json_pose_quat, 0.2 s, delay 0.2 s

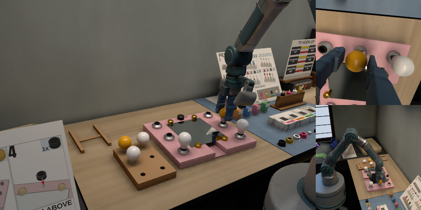R 514 -78 80, 0 0 -100, -99 11 0, 54. Base. Camera -196 572 514, 83 -40 -39, -42 -91 4
{"arm": {"position": [0.514, -0.078, 0.080], "rotation": [0.002, -0.666, 0.746, 0.001], "gripper": 0.054}, "base": [0.000, 0.000, 0.000]}

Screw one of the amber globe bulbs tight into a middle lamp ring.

{"arm": {"position": [0.520, -0.094, 0.080], "rotation": [0.000, -0.885, 0.466, 0.000]}}
